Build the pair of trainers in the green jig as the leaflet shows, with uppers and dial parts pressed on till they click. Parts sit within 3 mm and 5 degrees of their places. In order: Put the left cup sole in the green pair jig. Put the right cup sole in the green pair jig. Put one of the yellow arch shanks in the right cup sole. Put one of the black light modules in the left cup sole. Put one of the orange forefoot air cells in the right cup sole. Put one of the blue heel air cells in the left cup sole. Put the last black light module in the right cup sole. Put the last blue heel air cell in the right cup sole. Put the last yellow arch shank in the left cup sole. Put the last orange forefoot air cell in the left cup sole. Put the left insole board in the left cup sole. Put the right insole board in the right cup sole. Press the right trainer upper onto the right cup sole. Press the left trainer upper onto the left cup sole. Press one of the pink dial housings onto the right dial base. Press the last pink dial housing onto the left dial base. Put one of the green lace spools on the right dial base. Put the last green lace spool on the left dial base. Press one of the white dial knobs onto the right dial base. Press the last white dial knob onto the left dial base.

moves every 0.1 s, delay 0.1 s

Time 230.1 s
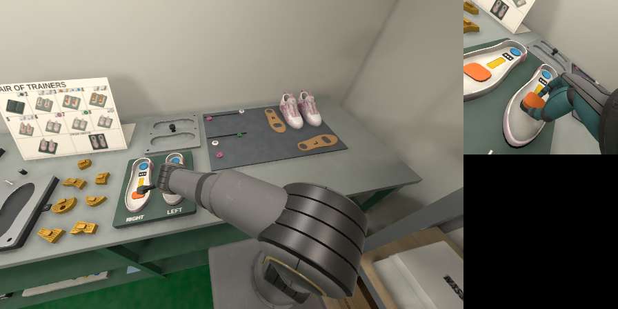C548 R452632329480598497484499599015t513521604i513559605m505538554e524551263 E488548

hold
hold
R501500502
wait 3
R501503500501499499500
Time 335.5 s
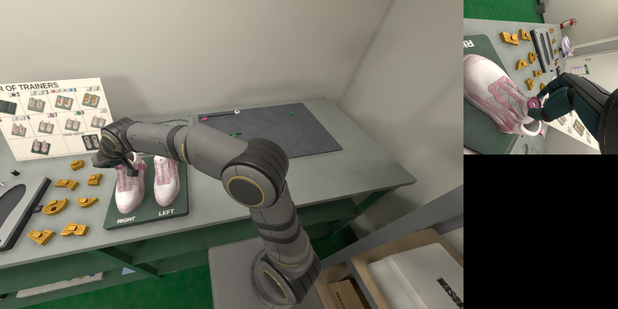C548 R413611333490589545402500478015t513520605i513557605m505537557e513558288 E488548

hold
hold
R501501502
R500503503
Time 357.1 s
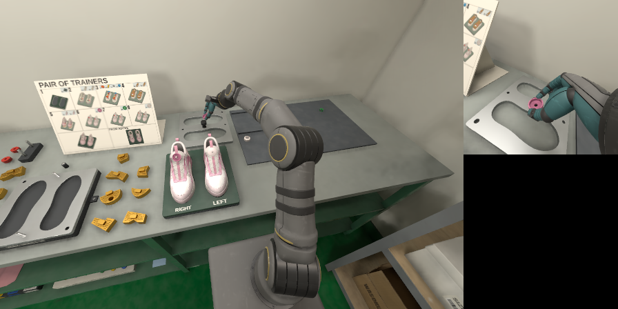C548 R475612402451587490472495596014t512519604i513556606m506537555e536567310 E488548

R497480449503461492500
R501480449504461493500
R504480450505461493500
R507480451505461494500
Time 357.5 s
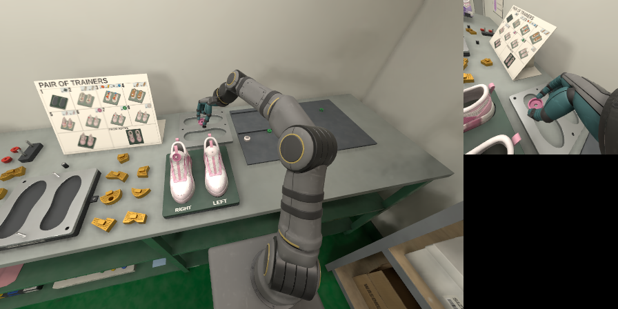C548 R474604381471592475426495567015t512519604i513556606m506537554e541564306 E488548

R510480453505462494500
R514479455506462495500
R517480457507462495500
R519481458507461496500
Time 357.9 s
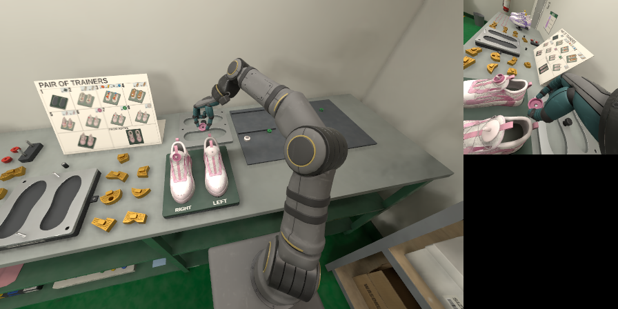C548 R478598367488596474405497532015t512519604i513556606m506537554e543562303 E488548

R520486461506463496500
R517501471505469497500
R512517482503478498500
R506525493501488499500
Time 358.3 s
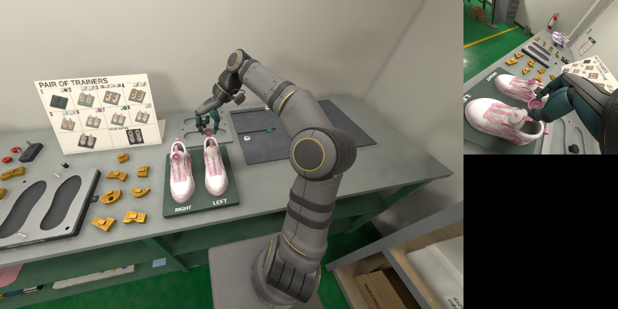C548 R485595354502598480400500490015t512519604i513556606m506537554e544560300 E488548

R503523499500495499500t501505499i501495499
R501515501i500496499m500500501
R501507501m500500502
Rt500505499
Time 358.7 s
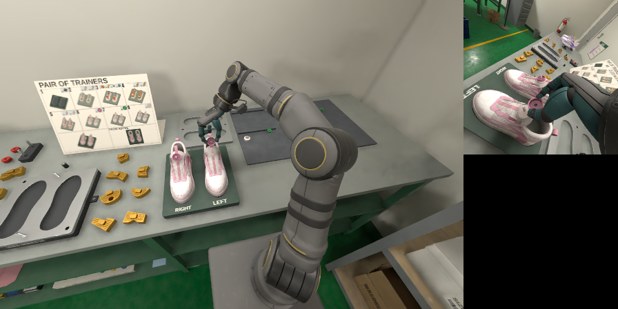C548 R486603353504598481402501483015t513519604i513556606m506537555e545560300 E488548

Rt500504499
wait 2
R500501499
R501504497
R501507495
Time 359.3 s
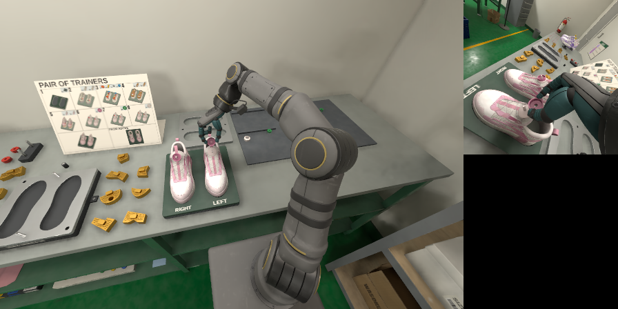C548 R486603353504598481401501483015t513519604i512556606m506537556e545560300 E488548

R502509494500500501500
R502510494499500501500
R502511494
R501511494
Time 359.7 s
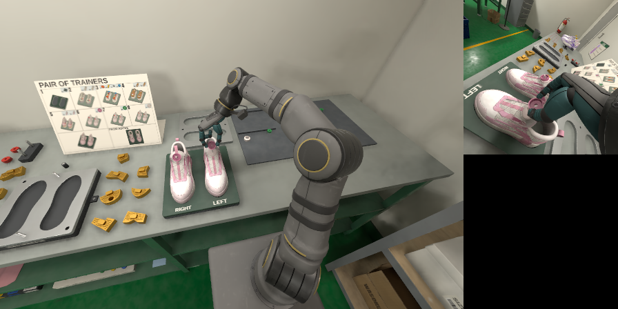C548 R486606351504598481401500483015t513519604i512556606m506537556e545559298 E488548

R501511494
R501509497
R500507501500499501500
R500505503
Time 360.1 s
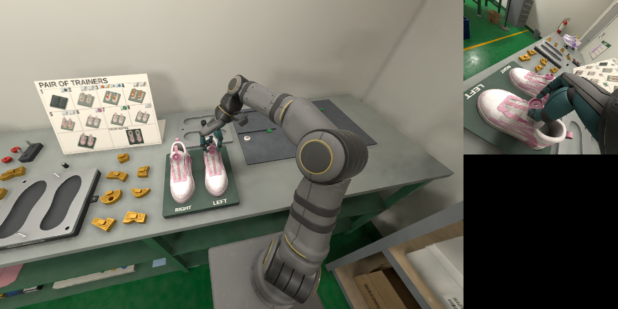C548 R486610349504598480401500483015t513519604i512556606m506537556e546558297 E488548

R500504503
R500502502
hold
hold
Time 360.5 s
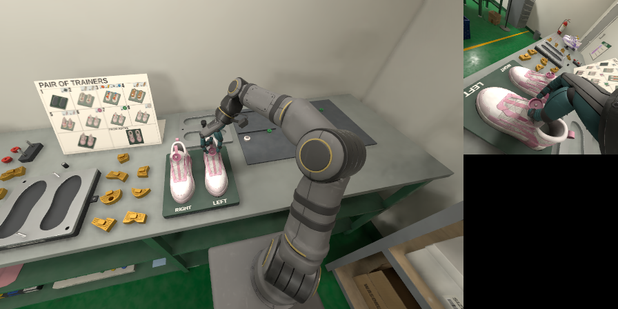C548 R486612350503598480402499482015t513519604i512556606m506537556e546559298 E488548

hold
R500501502
R500503503
R500504504
R500504503
